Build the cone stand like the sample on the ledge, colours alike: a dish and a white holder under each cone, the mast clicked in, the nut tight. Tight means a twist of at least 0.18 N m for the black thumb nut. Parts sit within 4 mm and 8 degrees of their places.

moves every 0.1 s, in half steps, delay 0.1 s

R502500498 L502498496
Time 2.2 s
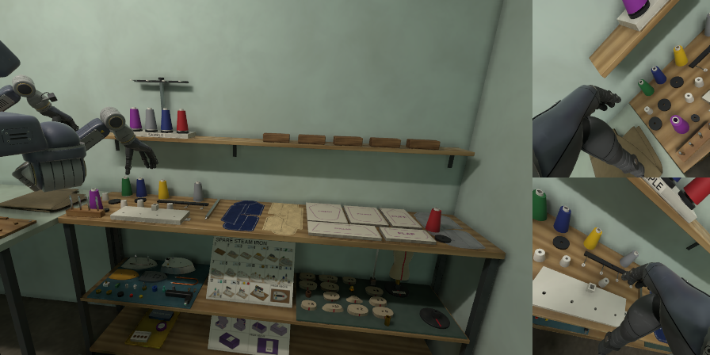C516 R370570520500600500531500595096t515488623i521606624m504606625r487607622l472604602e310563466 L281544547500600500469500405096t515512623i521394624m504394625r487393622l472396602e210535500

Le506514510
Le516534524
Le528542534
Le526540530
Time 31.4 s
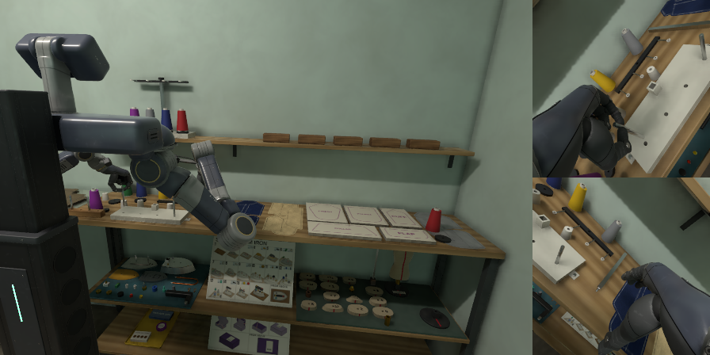C516 R439591509499600509490491599096t515488623i521606624m504606625r487607622l472604602e479594433 L347600533503600507448507415000t518465606i519447608m507457564r490460558l479461554e268590482

L600512493500508498500e561494565
L598516491502508500500e568496557
L596524493502506500500e568500547
L586530493500506498500e562504533
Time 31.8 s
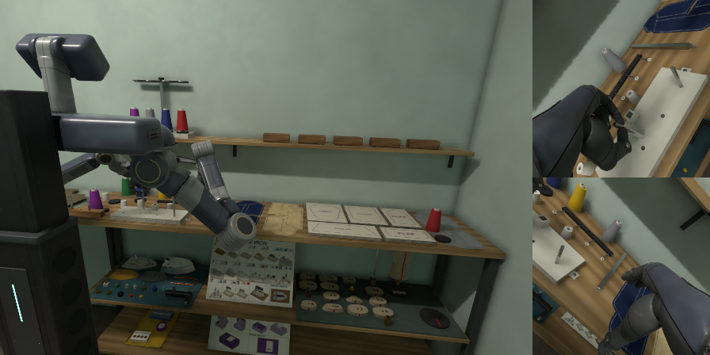C516 R439591509499600509490491599096t515488623i521606624m504606625r487607622l472604602e479594433 L369603532503600506443507418000t518465606i519447608m507457564r490460558l479461554e282588497

L550520494
L516506496
hold
L496498498
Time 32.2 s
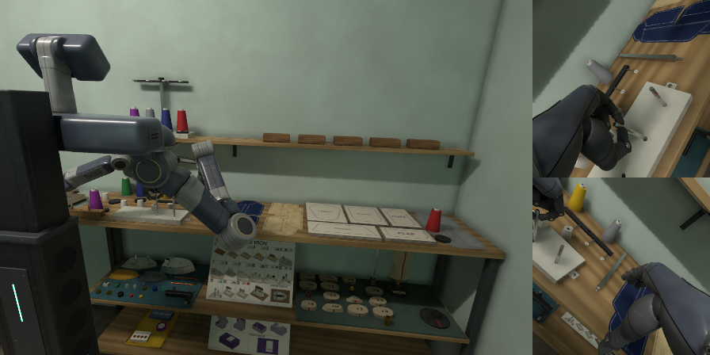C516 R440591509499600509490491599096t515488623i521606624m504606625r487607622l472604602e479594433 L381607531504600506441507420000t518465606i519447608m507457564r490460558l479461554e291589501

hold
hold
L498498498
L496496498
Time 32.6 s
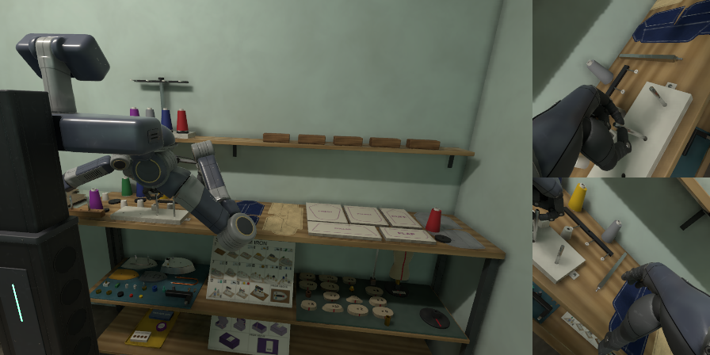C516 R439591509499600509490491599096t515488623i521606624m504606625r487607622l472604602e479594433 L381607531504600506441508420000t518465606i519447608m507457564r490460558l479461554e291589501

hold
hold
hold
L498502498
L498506498
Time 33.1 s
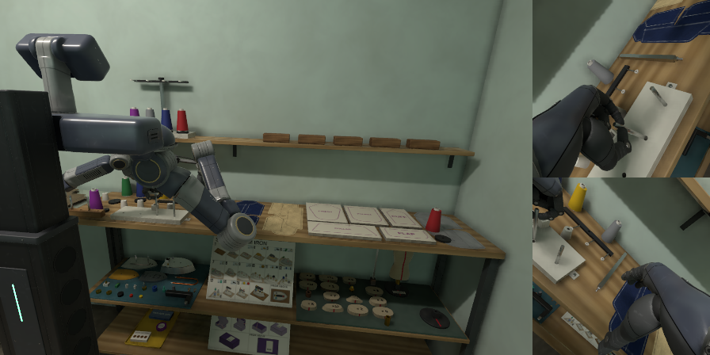C516 R439591509499600509490491599096t515488623i521606624m504606625r487607622l472604602e479594433 L381607531504600506441508420000t518465606i519447608m507457564r490460558l479461554e291589501

L498508496
L498508496
L500506498
L500504500
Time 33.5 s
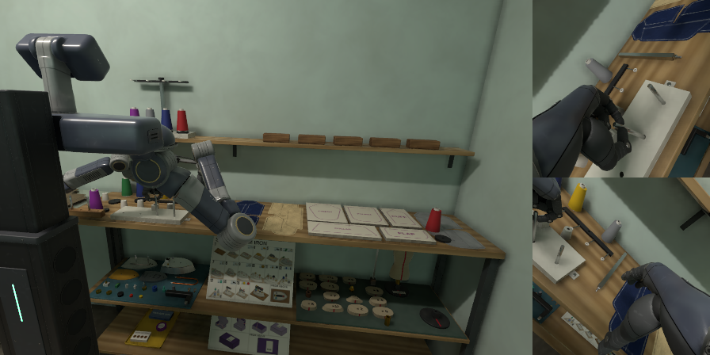C516 R439591509499600509490491599096t515488623i521606624m504606625r487607622l472604602e479594433 L381609531504600506441508420000t518465606i519447608m507457564r490460558l479461554e290590500

L500504498
L498508498
L498510498
L498510498
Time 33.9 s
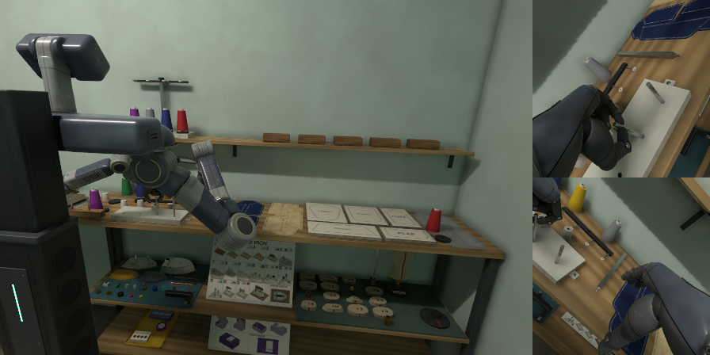C516 R439591509499600509490491599096t515488623i521606624m504606625r487607622l472604602e479594433 L381611531504600506441508420000t518465606i519447608m507457564r490460558l479461554e290591499

L498510498
L498510498
L500510498
L500508498
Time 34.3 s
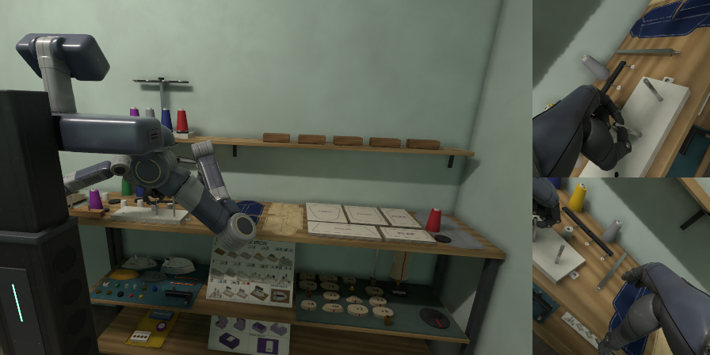C516 R439591509499600509490491599096t515488623i521606624m504606625r487607622l472604602e479594433 L381613531504600506441508420000t518465606i519447608m507457564r490460558l479461554e290592498

hold
hold
L498502500t501496498i501503498
Lt500499500i500501500
